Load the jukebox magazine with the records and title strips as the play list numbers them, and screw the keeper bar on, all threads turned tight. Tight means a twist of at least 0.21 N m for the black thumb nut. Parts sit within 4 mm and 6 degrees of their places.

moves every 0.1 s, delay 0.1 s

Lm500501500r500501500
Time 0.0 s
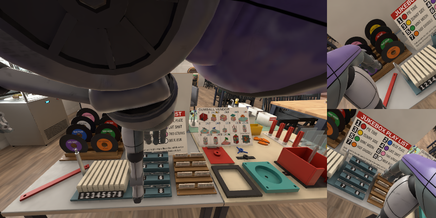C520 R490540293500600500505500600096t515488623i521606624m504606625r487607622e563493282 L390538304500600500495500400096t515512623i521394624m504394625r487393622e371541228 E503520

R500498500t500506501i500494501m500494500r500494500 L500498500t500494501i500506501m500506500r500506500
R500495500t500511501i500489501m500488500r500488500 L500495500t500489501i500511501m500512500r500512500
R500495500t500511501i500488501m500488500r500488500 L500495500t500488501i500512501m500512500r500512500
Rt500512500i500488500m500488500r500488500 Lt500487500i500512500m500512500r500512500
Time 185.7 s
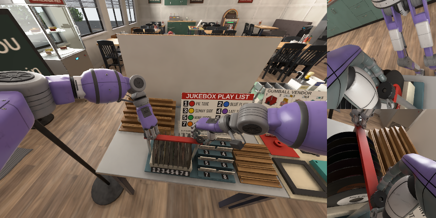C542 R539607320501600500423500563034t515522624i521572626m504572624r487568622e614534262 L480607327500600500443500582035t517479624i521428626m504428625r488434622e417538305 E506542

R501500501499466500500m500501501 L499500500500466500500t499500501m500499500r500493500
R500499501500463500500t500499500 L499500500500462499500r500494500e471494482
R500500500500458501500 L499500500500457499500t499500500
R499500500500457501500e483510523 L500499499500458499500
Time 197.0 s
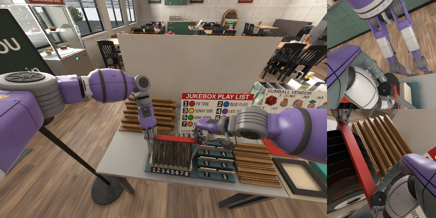C542 R539607320500600499455501590025t515527624i521568625m504567625r487563622e614544260 L479607327501600500483500598025t520473624i521433625m504434625r488437622e425539308 E506542

R501500500501553499500 L501500499500554501500t491488497e536496510
R502500500501554499500 L501499499500555501500
R502499500500547499500t505510498i499492498 L501499499500548502500
R501499500500527499500 L500500499500528502500
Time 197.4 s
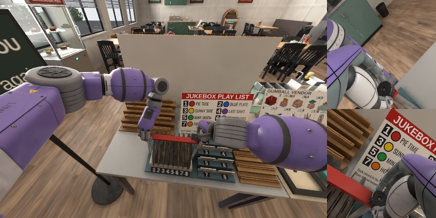C542 R539607320499600500527500596025t513527623i522568625m504566625r487563622e604553271 L480607327501600499554500584025t515473624i521431626m504435625r488437622e437538311 E506542

Lt496489497i500509497
hold
Rt508510498i499491498 Lt499490497
hold
hold
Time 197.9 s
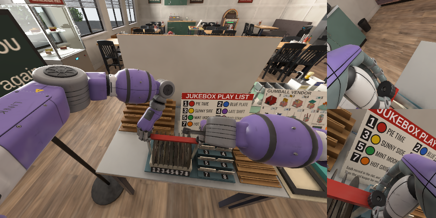C542 R539607320500600500535500594025t513527624i522568625m504565624r487563622e603554273 L480607327500600499560500580025t513473624i521431625m504435625r488437622e438538311 E506542

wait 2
R499499500500496500500t505507499i499495499m500499500 L499499500501495500500t500493499i500505499m500501500
R499499500500490500500t501501500i500499500m500499500e507493495 L499499500501490500500t500499500i500501500m500501500e496498500
R499500500500485500500t500499500i500501500m500501500r500501500 L499500500500485500500t500501500i500499500m500499500r500499500
R499500500500481500500t500499500i500501500m500502500r500502500 L499500500500481500500t500501500i500498500m500498500r500498500
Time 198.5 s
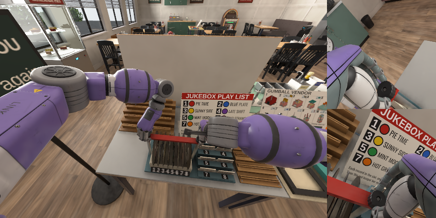C542 R539607320500600500528500596026t513526624i522568626m504566625r487563622e604552272 L480607327500600500555500584026t513474624i522431625m504435625r488437622e437537311 E506542

R499500500500475500500t500498500i500502500m500503500r500503500 L499500500500475500500t501502500i500498500m500498500r500497500
R499500500500471500500t500498500i500502500m500503500r500503500 L499500500500471500500t501502500i500497500m500497500r500497500e486502497
R499501499500471501500t500496500i500503500m500504500r500504500 L500501500500470500500t501503500m500496500r500496500
R499501499500473501500t500497500r500504500 L500501500500473500500i500499500m500497500
